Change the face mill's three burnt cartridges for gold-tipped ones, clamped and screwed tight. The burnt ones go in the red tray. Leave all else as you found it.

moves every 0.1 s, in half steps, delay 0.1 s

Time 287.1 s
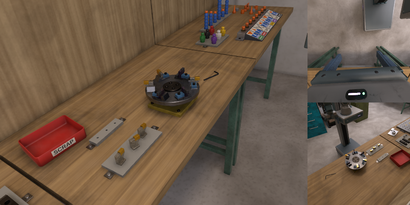C533 R590581378499600500450499413110e640474323

hold
B500500497
B500500487
B499500474
R502500500 B499500459
B498500448
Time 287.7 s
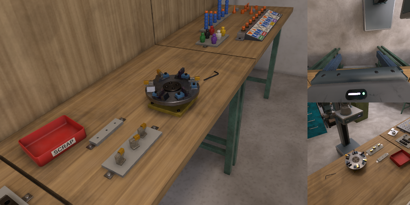C533 R595581379499600500446499416110e641474322

B498500438
B498500430
R502500500 B498500424
B498500420
B497500418
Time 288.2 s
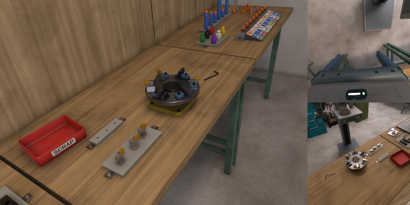C533 R620581379499600500428499431110e652474313

B497500419
B497500422
B498500428
B498500435
B499500444
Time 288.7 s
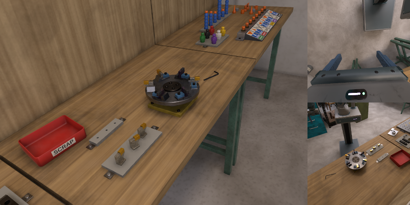C533 R649581371499600500412499453110e661474299

R498500500 B499500456
B499500468
B499500482
B501500495
R498500502 B509500507
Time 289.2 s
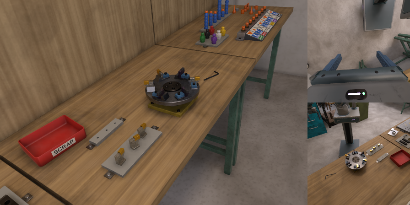C533 R661581365499600500406499465110e665474291

B522500518
R498500504 B535501529
B547502538
R498500502 B556502544
B563503546
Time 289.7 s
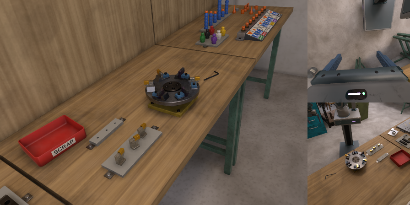C533 R647581383499600500410499457110e658474306

B566503550
B568503552
B566503549
B562503546
B554503541
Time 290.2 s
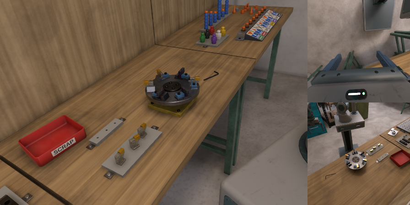C533 R611581419499600500419499441110e637474344

B545502532
B534501523
B521501513
B509501506
hold
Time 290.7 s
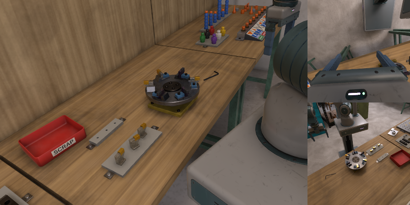C533 R590581435499600500425499434110e620474367

hold
R500500500
hold
hold
R484510525495522508460 B500500500
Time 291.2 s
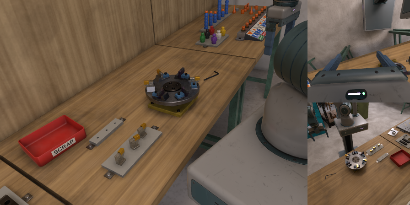C533 R590581435499600500425499434110e620474367

R468522551489544513460
R456532575482564519460
R449536584476572520460
R445538588472576518460
R442538590469576515485
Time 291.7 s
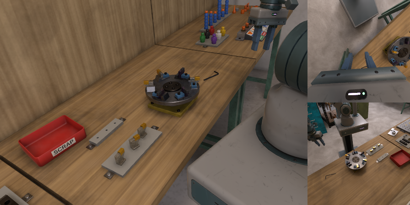C533 R581588450483598489405481477028e622483384

R444538590467576513500
R445536588463576513500
R445536588459574511500
R444536590457570508500e471602588
R444540590453568506500e461610583
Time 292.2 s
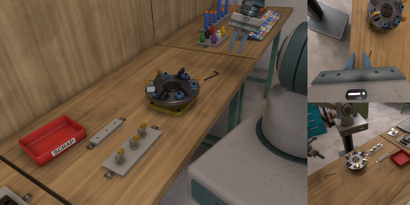C533 R566598473461589475415476548022e616503410

R449546584453564504500e447610580
R458562571460550501500e442608567
R470576552470536501500e450602552
R484576529484520501500e467582533
R495564512494508500500
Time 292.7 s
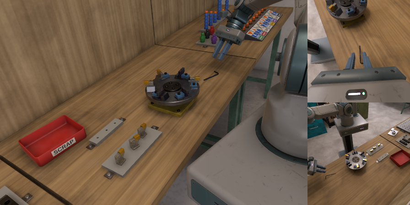C533 R555613490446577466446499584022e603532429

R500546502
R502532500
R502516500
hold
hold
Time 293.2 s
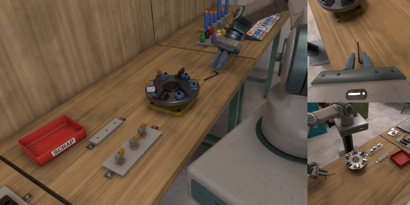C533 R555623491446576466447500585022e601541431

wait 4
R500502500
R498506498
R498510498
R498512498
R498512498
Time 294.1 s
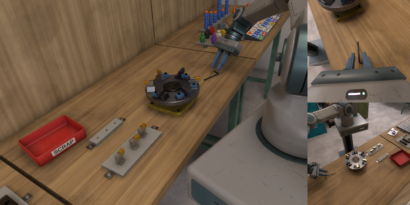C533 R555624490446577466447500585022e601541431

R498512498
R498512498
R498512498
R498512498
R498512498
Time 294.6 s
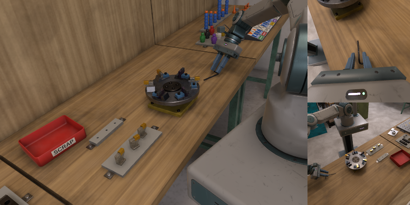C533 R554627490446577466447500585022e601543432

R500512500e492500501
R500512500e492502503
R500510502e492502501
R500512500e492504503
R500512500e490500503
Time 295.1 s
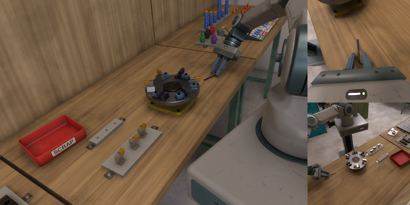C533 R554630490446577466447500585022e600544432

R500500500
Re504502498
hold
hold
hold
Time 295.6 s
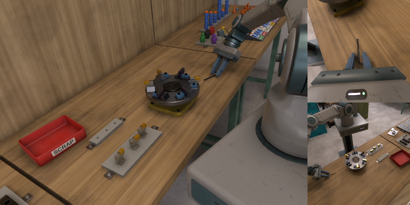C533 R554630490446577466447500585022e599544432

hold
R500500500500500500478
hold
hold
hold
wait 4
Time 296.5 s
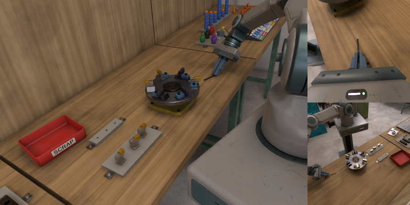C533 R554630490446577466447500585004e599545432

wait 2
R500466496
R501432488502500498500
R501406460505502490500
R500406428505502484500e550370448
R502410404508502481500e558370431
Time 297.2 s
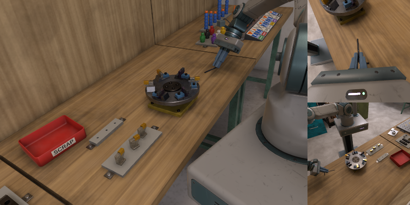C533 R554617485449580468448501585004e603532429

R503414392508500479500e547372420
R503416388508500477500
R501416388508502475500
R501418390508502475500
R503418390508502477500
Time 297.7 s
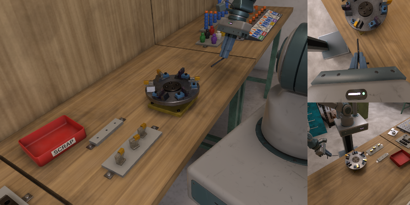C533 R555595458466591476450504586004e611497409

R505418390510502477500
R505416390510502477500
R503416392508502477500
R502422398508502477500
R497438413506502478500e370426369
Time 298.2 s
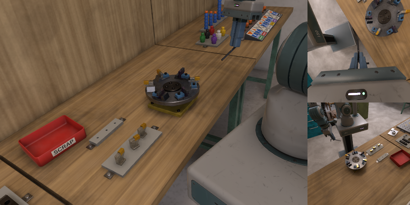C533 R556573430485598486453506588004e597466378

R492452431503502482500e347448387
R490462447503502484500e326472401
R492468453503502486500e319494409
R484470454507502487500e335512410
R473474458507502485500e361526410
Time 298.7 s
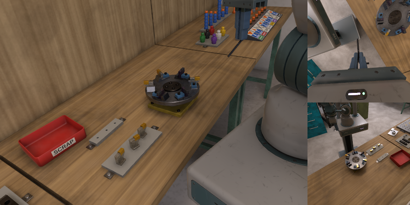C533 R554562414499600491455508589004e556454348

R465474457510502481500e389534408
R463476457510502481500e409542408
R443484461510502477500e415548409
R412502469512504471500e409564416
R387518483515504467500
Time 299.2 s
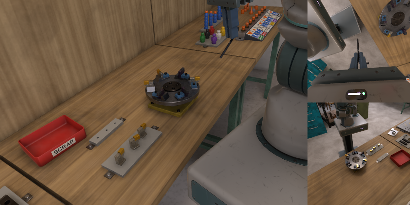C533 R542556404518598500458508590004e527464325

R378534500517502469500
R380546516514502475500
R382552524512502477500
R379554526512502479500
R379556526514502479500
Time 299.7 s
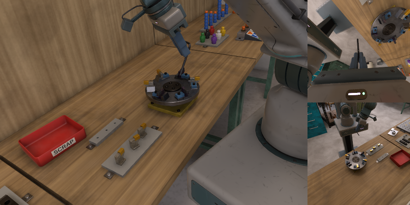C533 R511567405543590511462507592004e501485315

R379554528514502479500
R379554530512502479500
R377552530512502479500
R377552528514502479500
R377554528514500479500
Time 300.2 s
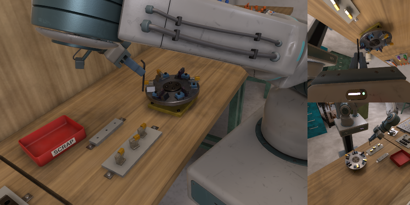C533 R480581410560578520465503594004e481512320

R379556528514500479500
R396566525511500483500e466612571
R426584520507500489500
R459588513505500492500
R481574506
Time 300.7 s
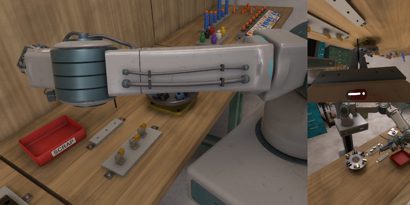C533 R455599415572565526466500594004e471540336

R494554503
R500538502
R502524502
hold
R500500500
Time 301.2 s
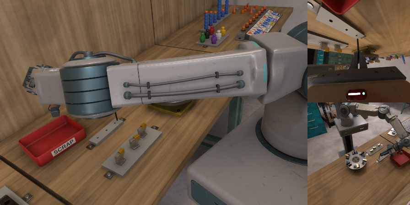C533 R453611416572564526466500594004e470550340

hold
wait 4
R490500495
R485502493502500498500
R487506493
R494508498
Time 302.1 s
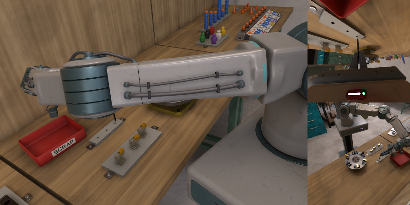C533 R452611415572564527466499594004e470550341

hold
hold
hold
R502502500
R502506500
R502510500
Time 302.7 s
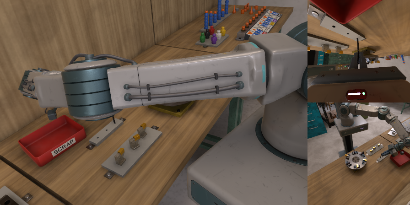C533 R451612414573563527466499594004e470551341

R502510502
R502508502
hold
R500500500
hold
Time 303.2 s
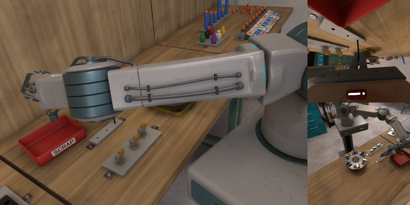C533 R451614415573563527466499594004e470552341

hold
R500504500
R500506500500500500523
R500506500
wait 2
R496496498
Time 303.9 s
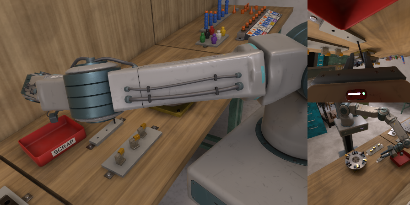C533 R451615415573563527466499594027e470553342

R477478492
R459458487496498502504
R467444491477486506500
R490444499457470510500
R507464509438454517500e507406489
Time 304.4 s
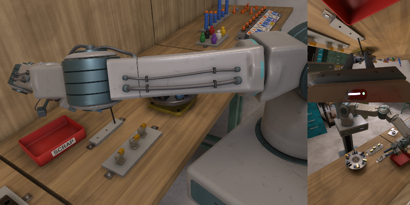C533 R445606413569568525460508591031e470548344

R513492511428442524500e512402501
R513506513427434528500
R513506511431428532500
R513506511437424537500
R511506511443422539500
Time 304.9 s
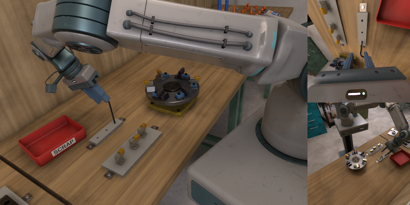C533 R448604416540591508415534540031e474523346

R511506511450418542500e545412564
R511508509458420545500e548424570
R509520507471438538500e537452563
R506534504482460525500
R502538498493480511500
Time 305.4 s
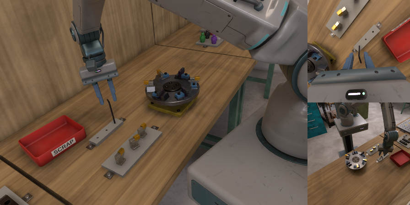C533 R451607419507599489404504471031e485502362

R502532496498492504500
R502516496
R502506500
hold
hold
hold
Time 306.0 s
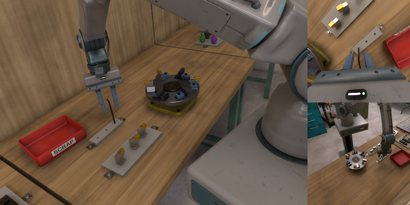C533 R451613418505599487406500466031e485503366

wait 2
R498516506492494499500
R497532510486490499500
R500540506488492497500
R500534498
R501520492
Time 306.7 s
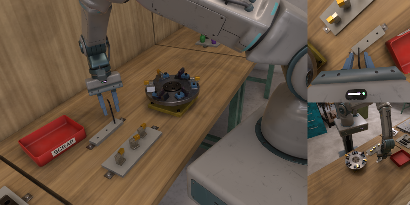C533 R451619419507598481408499461031e484508371

R502508498500500500468
hold
hold
hold
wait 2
R498474504
